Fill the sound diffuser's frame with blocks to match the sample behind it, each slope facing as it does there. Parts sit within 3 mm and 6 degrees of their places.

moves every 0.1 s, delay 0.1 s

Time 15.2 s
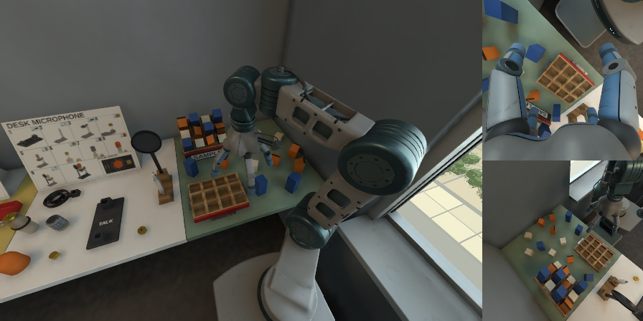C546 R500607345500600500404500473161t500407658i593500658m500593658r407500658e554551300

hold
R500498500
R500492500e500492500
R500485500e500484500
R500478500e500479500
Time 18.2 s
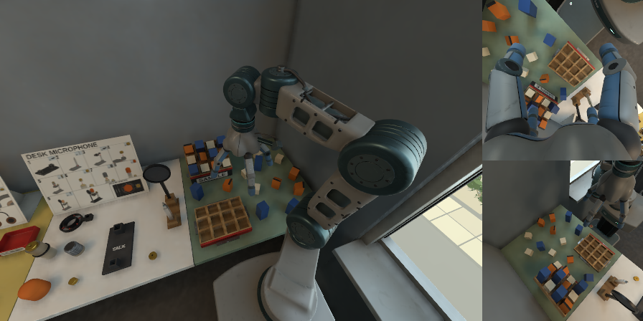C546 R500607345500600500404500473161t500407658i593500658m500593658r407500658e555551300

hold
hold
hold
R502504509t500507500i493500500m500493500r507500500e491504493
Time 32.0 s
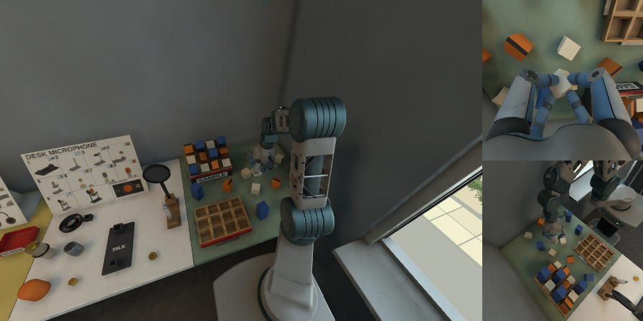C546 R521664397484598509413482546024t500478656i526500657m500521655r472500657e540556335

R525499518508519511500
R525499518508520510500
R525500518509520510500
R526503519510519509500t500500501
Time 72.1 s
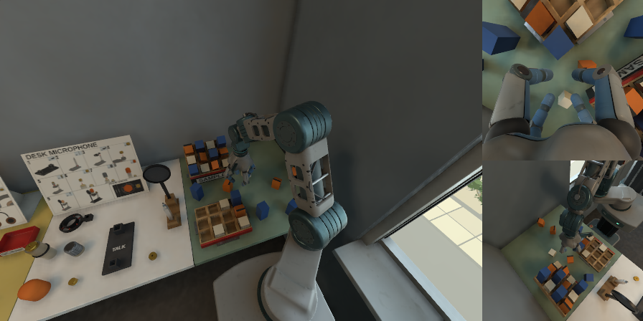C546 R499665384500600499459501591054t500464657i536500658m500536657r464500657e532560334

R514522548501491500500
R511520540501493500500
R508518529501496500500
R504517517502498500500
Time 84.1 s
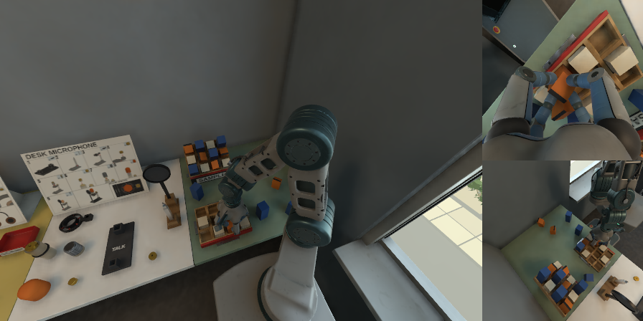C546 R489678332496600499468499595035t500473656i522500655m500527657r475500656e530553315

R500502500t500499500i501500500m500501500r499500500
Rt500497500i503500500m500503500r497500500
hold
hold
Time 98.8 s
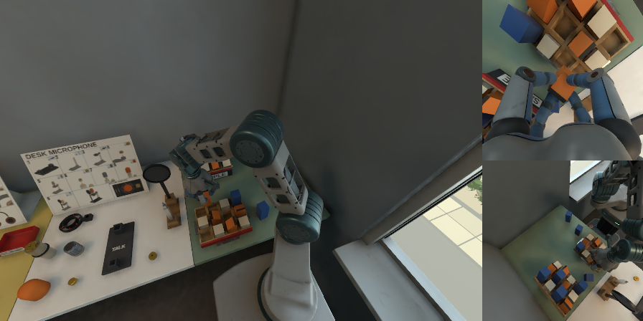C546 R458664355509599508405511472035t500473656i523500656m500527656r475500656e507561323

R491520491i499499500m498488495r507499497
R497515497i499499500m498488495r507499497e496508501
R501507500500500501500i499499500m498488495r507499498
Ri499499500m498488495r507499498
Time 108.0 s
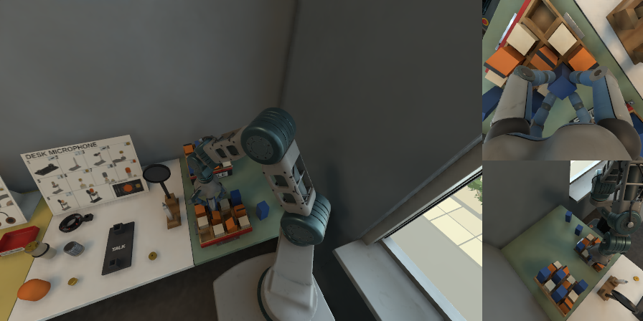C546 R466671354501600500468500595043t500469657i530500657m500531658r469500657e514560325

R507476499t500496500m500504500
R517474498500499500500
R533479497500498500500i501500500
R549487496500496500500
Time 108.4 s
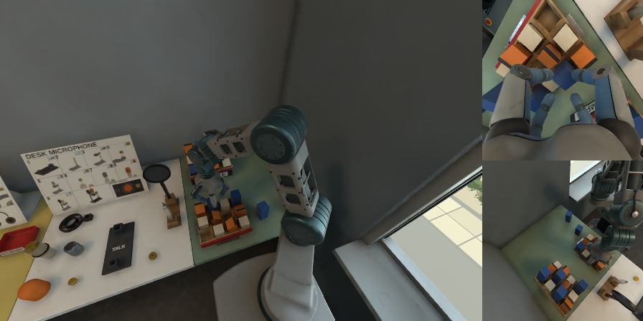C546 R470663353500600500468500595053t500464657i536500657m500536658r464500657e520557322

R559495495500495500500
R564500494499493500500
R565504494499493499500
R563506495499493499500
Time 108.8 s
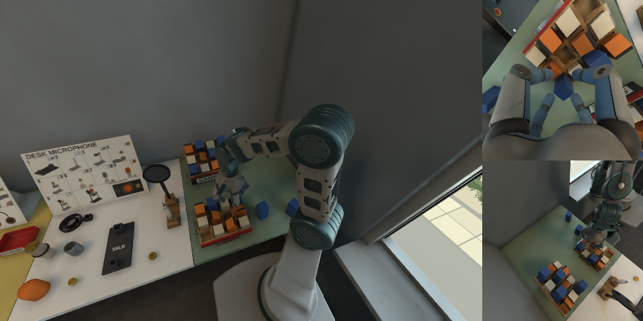C546 R493660351500600501461499592053t500464657i536500657m500536658r464500657e539552314

R557508495500494500500
R549509495500496500500
R536510497500498499500
R522512499
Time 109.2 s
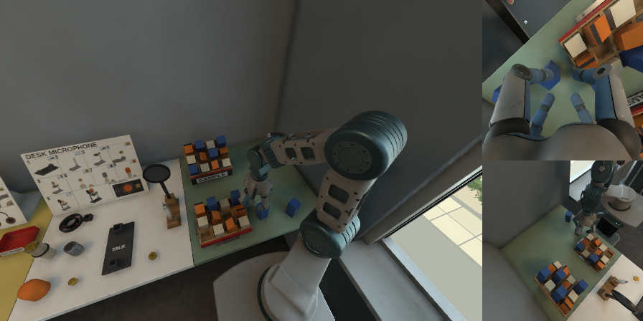C546 R519663349499600500452499588053t500464657i536500657m500536658r464500657e553551306

R511511499500499499500
hold
R501501500
hold
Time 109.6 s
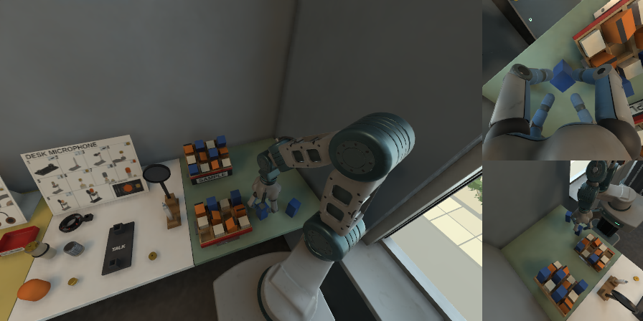C546 R523667348500600500451500587053t500464657i536500657m500536658r464500657e553551306

hold
R500507500e499504504
R499514500499501500500t500505500i494500500m500494500r505500500e497506508
R500515499t500511500i488500500m500488500r511500500
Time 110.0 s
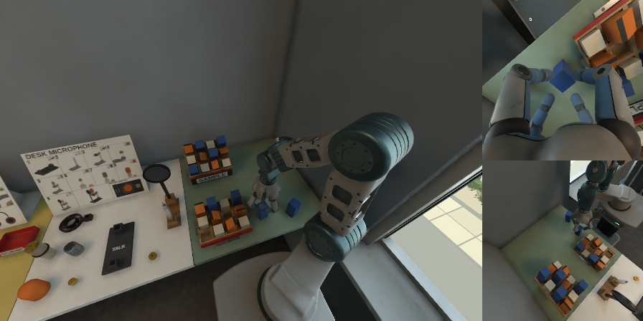C546 R523668349500600500451500587053t500464657i536500657m500536658r464500657e553552307

R499511500t500511500i489500500m500489500r511500500
R499507500t500502499i495500498m500495498r505500498
Rt500504498i492500497m500491496r508500497
Rt500506497i489500495m500488494r511500495
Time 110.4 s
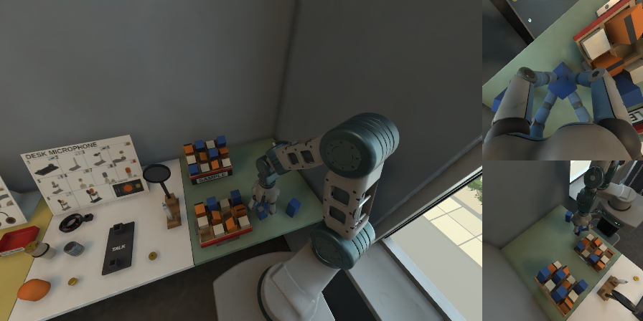C546 R523673349500600499452501588037t500472658i528500658m500528658r471500658e551554310

R500501500i490500496
Rm500489496
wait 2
R500491500
R500480500
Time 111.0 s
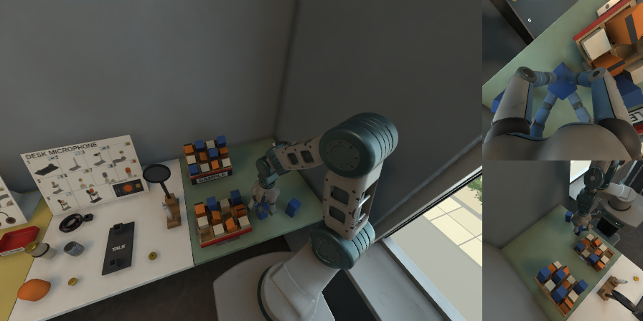C546 R523673349500600499452501588036t500473657i527500657m500527657r472500656e551554310

R498467500
R493459499
R483458499500502500500
R473462498500503500500
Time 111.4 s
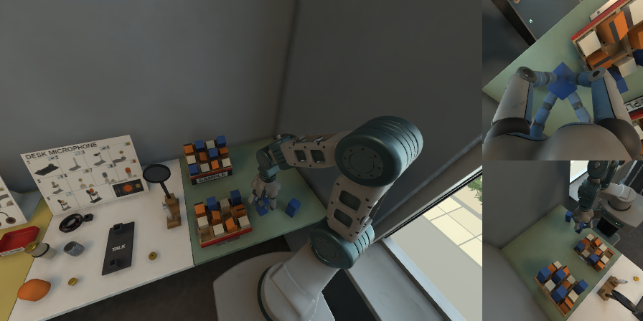C546 R522661348500600500452500588036t500473657i527500657m500527657r472500657e556551303

R460470496500505500500
R450478495499506500500
R445489495499507500500
R446500496500506500500
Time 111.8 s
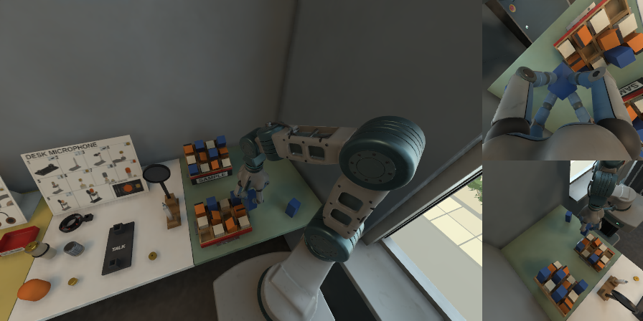C546 R506647347500600500458500591036t500473657i527500657m500527657r472500657e554551303

R455513496500505500500
R466523496500505501500
R479530498
R489532499500502501500
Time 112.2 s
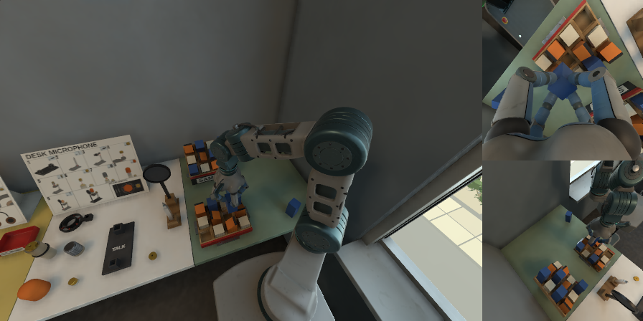C546 R487652345500600500466501594036t500473657i527500657m500527657r472500657e541552311

R496528500
R500520500
R501510500
hold
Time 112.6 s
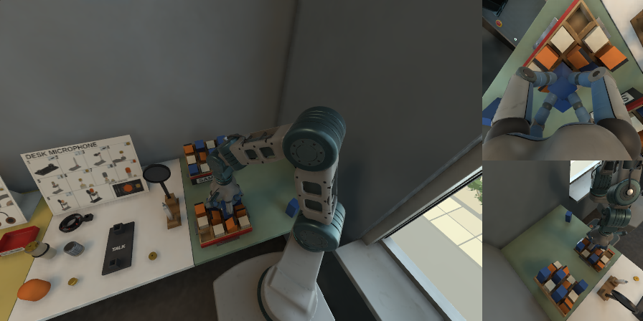C546 R484664345500600499468501595036t500473657i527500657m500527657r472500657e533554316

hold
hold
R500505500
R500511501500501499500
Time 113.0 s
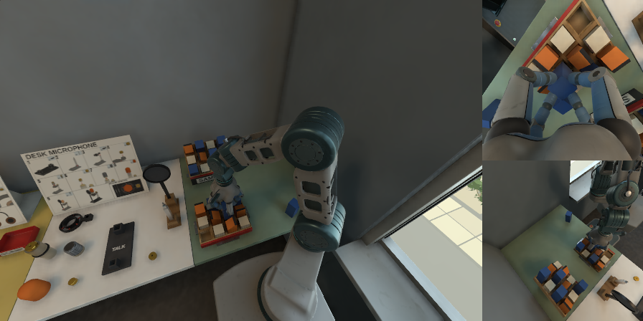C546 R484665345500600500468500595036t500473657i527500657m500527657r472500657e533555316

R500514501
R500513500
R500509500
R500506500t500505498i493499497m500492497r508499497
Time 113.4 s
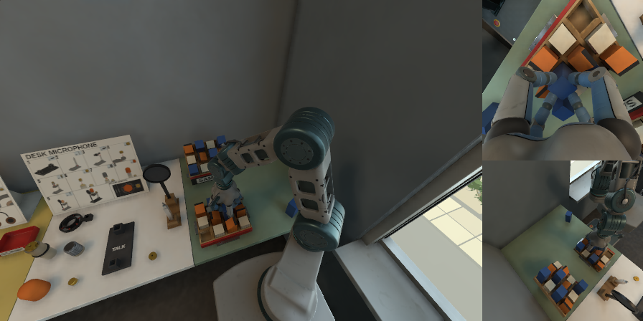C546 R484670345501600499469501595036t500473657i527500657m500527657r472500657e529556318

Rt500502499i498500499m500497499r503500499
R500501500t500499500i501500500m500501500r499500500
Rt500497500i503500500m500503500r497500500
hold
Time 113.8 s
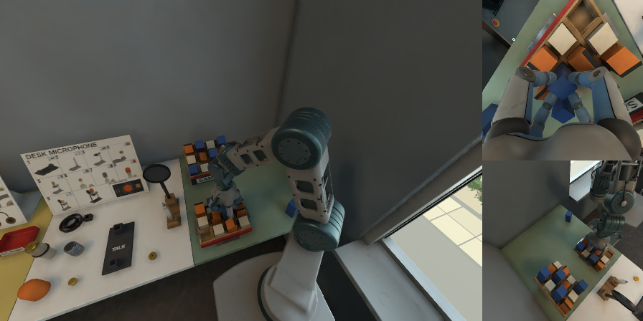C546 R484671345500600500469501595038t500471657i528500657m500528657r471500657e529556318

R500500500
Ri502500500m500502500
Rt500499500m500502500r499500500
R500496500t500494501i506500501m500506501r495500501
R501487500
R506481500500499500500r495500501
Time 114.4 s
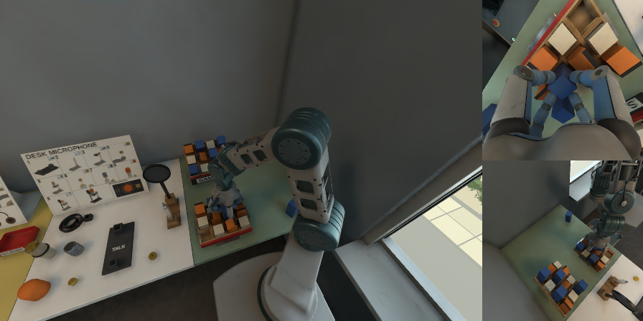C546 R484670345501600499469501595045t500468657i532500657m500532657r468500657e529556318

R516482501500498500500m500502500
R529485503500497500500
R543488505500495500500i501500500
R553491505500492500500
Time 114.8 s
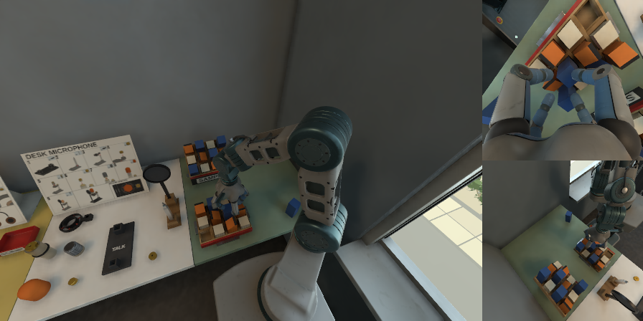C546 R491663346500600500466500594053t500464657i536500658m500536658r464500658e538553314

R558494505500490500500
R560496506500489499500
R561496506500488499500
R561496506500488499500
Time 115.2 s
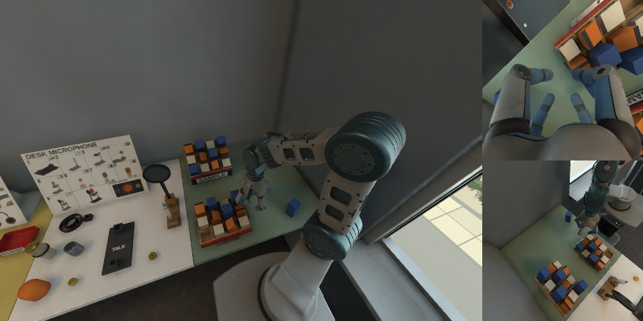C546 R514660348500600500453500588054t500464657i536500658m500536658r464500658e553551306

R560497506500488500500
R559499506500489500500
R557502506500490499500
R549507505500492499500
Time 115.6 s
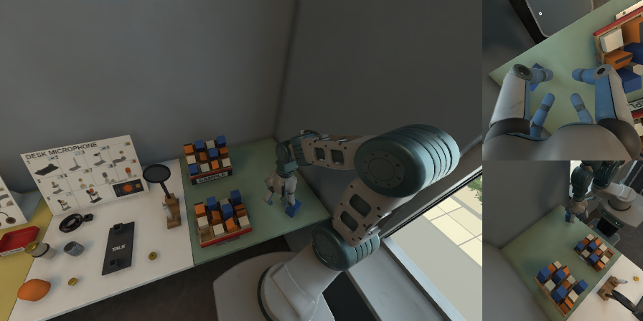C546 R540659351499600500439499579054t500464657i536500658m500536658r464500658e562551297

R539512504500494499500
R526516503501496499500e507504507
R513517502
R505513499
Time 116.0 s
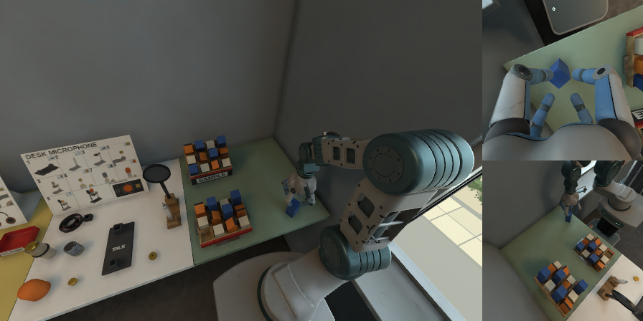C546 R557664352499600500432500573054t500464657i536500658m500536658r464500658e566552298

hold
R500501500
R500499500500500500500
hold
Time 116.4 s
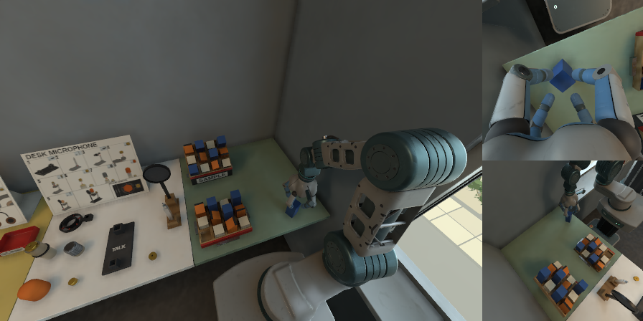C546 R558667352500600500431500573054t500464657i536500658m500536658r464500658e566552300

R499501500
R500507500
R500513500t500506500i494500500m500493500r506500500
R500514500t500502499i497500499m500497499r503500499
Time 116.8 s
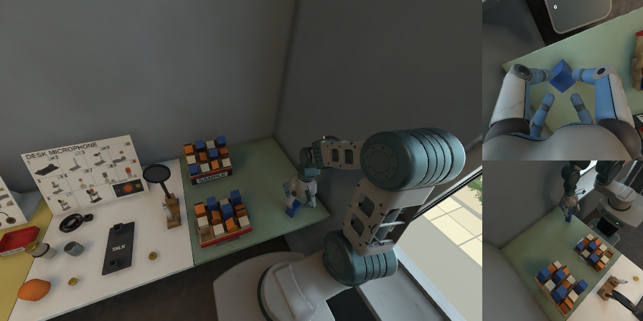C546 R558668352500600500431500573054t500464657i536500658m500536658r464500658e566553301

R500511499t500505499i492500498m500492498r508500498
R500506499t500505500i495500500m500495500r505500500
R500503500t500503501
Rt500503501i497500501m500497501r503500501
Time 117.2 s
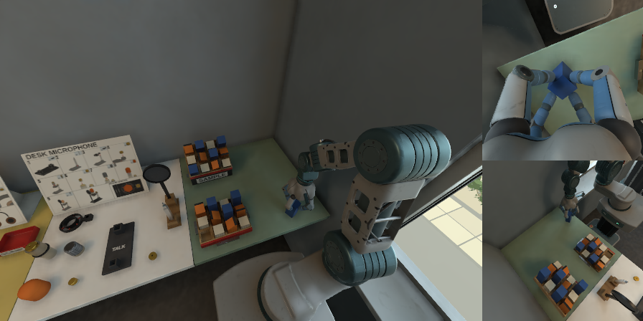C546 R558673352500600500431500573041t500469657i530500657m500529657r470500657e565554305

Rt500499500i496500500m500496500r504500500
Rt500502499i497500499m500497499r503500499
Rt500506498i493500497m500493497r507500497
Rt500509497i488500495m500489495r512500495
R500495500i488500495m500488495r512500495
R499486500
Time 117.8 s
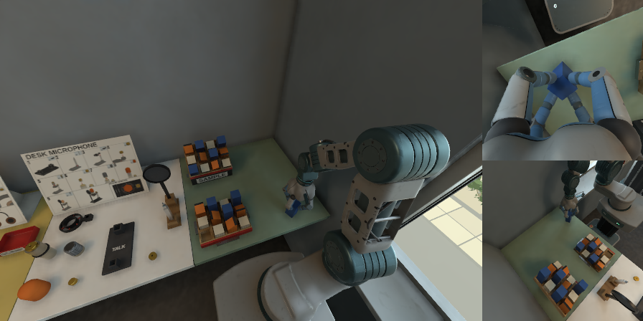C546 R558673352500600500431500573035t500472657i527500657m500526657r473500657e565554304

R492479498499501500500
R480477494499502500500
R466478491500502500500
R454480487500504500500
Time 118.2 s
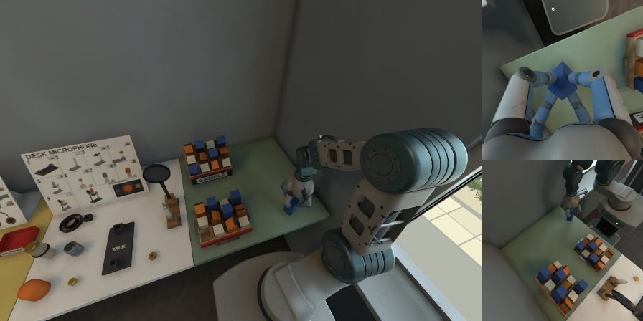C546 R550663350500600500433500574035t500472657i527500657m500526657r473500657e565551297

R446482484500505500500
R442483483499506500500
R441484482499507500500
R440484482499508500500
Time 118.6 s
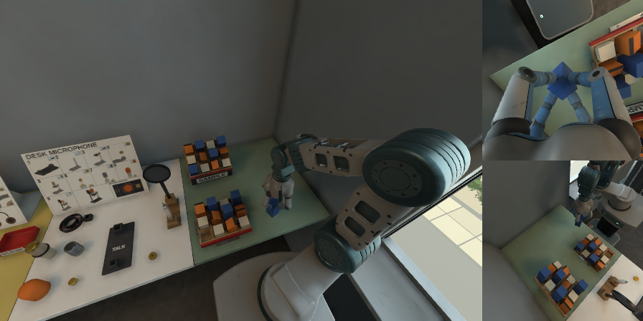C546 R527656343501600500440500580035t500472657i527500657m500526657r473500657e562550295

R440484482500508501500
R440485482500508501500
R440485482499509501500
R440484482499509501500
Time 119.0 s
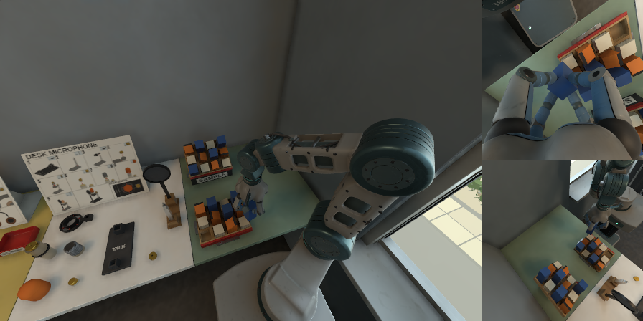C546 R501649335501600500450500587035t500472657i527500657m500526657r473500657e555550302

R440485483500508501500
R440487482500507500500
R443492483499507500500
R449500485499506501500e461507509
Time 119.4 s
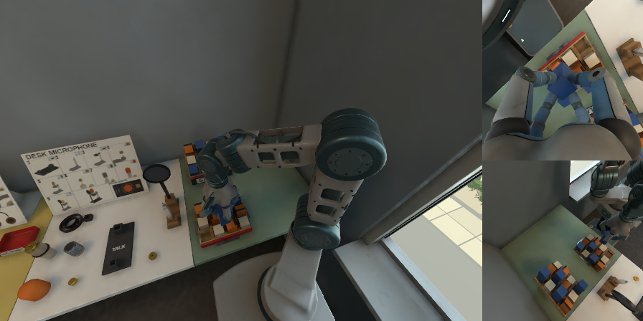C546 R479644328501600500459500591035t500472657i527500657m500526657r473500657e544551307

R459512488500505501500
R471523490500504501500
R480532494500503501500
R491537498500502501500
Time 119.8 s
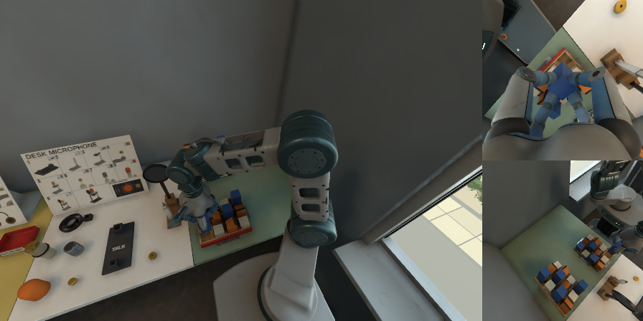C546 R463652323501600500466501594035t500472657i527500657m500526657r473500657e525554311

R499534500
R501526501
R501516500
R501507500
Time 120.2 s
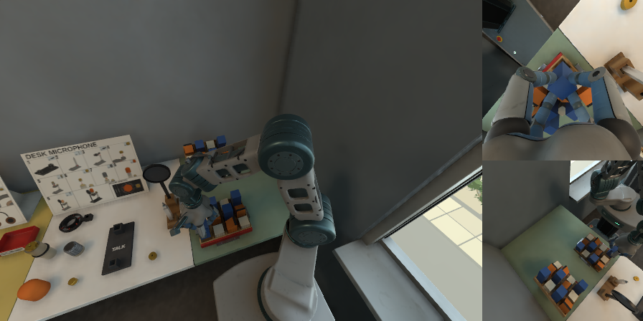C546 R462663323501600500467501594035t500472657i527500657m500526657r473500657e520556312

Rt500507497i489501495r511501495
Ri489501495r511501495
Ri489501495r511501495
R500501500i489501495r511501495
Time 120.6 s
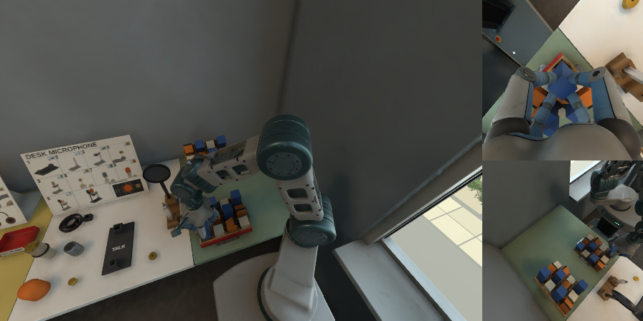C546 R462664323500600500467500594035t500472657i527500657m500526657r473500657e519557312

R500505500501501500500i489501496r511501496
R500510499i489502496r511502496
R500512499i489502496r511502496
R500512499i489502495r511502495
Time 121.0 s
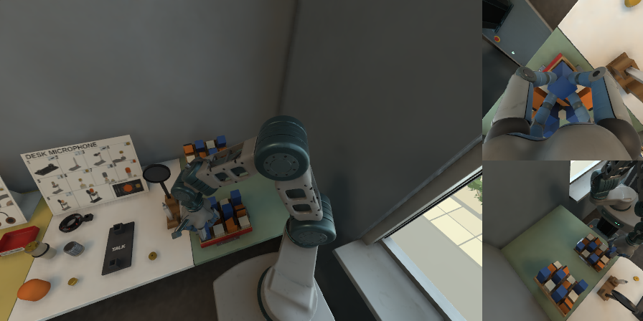C546 R462667323500600501468500595035t500472657i527500657m500526657r473500657e518557312

R501509500i489502495r511502495
R500506500t500505498i492501497m500492497r508501497
R500504500t500502499i497500499m500497499r503500499
R500502500t500499500i501500500m500501500r499500500
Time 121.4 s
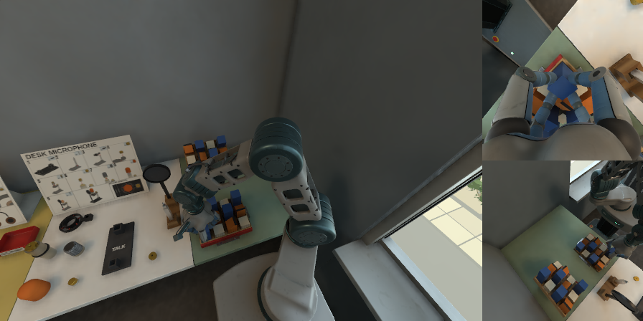C546 R462671323500600501468500595036t500472657i528500657m500527657r473500657e516559313

Rt500497500i503500500m500503500r497500500
Ri503500500m500503500r497500500
R500500500t500498500
Rm500503500r498500500
Ri501500500
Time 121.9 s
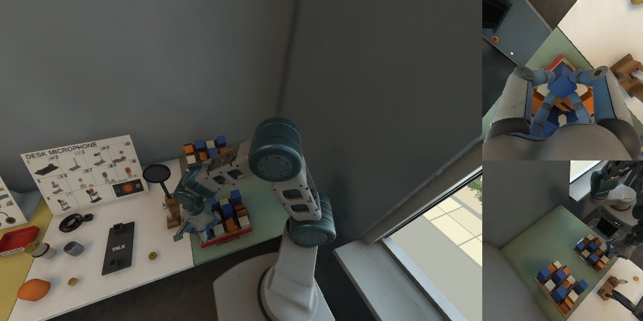C546 R462671323500600501468500595042t500469657i531500657m500530657r469500657e516559313

R500494500i501500500m500502500
R501483500t500499500i501500500r499500500
R503469501t500487500i513500500m500512500r487500500
R508456503t500485500i515500500m500515500r485500500
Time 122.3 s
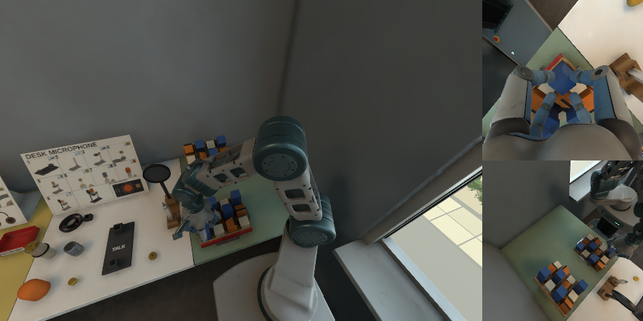C546 R463664323500600501468499595049t500466657i534500657m500534657r466500657e520556312

R515453505
R522458508t500494500i507500500r493500500
R524468508
R520478507
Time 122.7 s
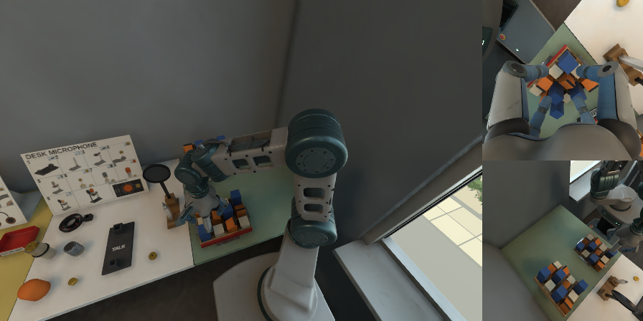C546 R470647326499600501468499595074t500453657i546500657m500547657r454500657e535552309

R513488504
R506495502
hold
hold
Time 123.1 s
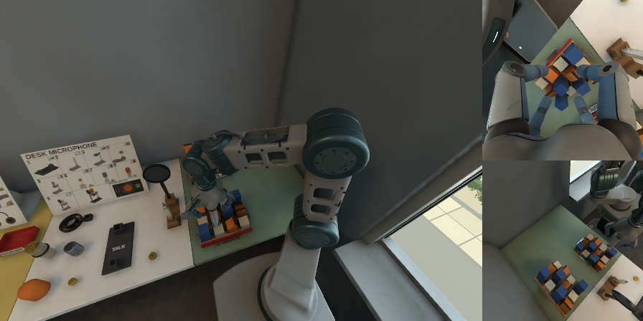C546 R474644327500600501468499595075t500453657i547500657m500547657r453500657e539551309

hold
hold
hold
hold
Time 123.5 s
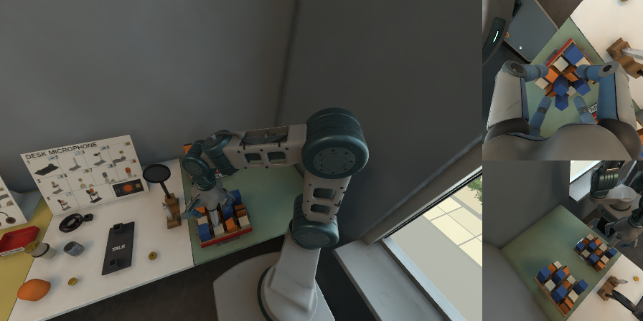C546 R474644327500600501468500595075t500453657i547500657m500547657r453500657e538551309

hold
hold
hold
hold
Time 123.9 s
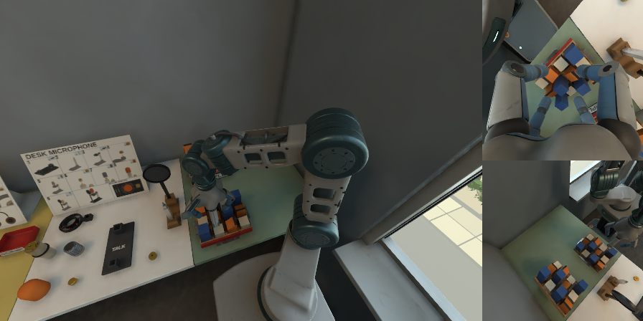C546 R474644327500600501468500595075t500453657i547500657m500547657r453500657e538551309

done
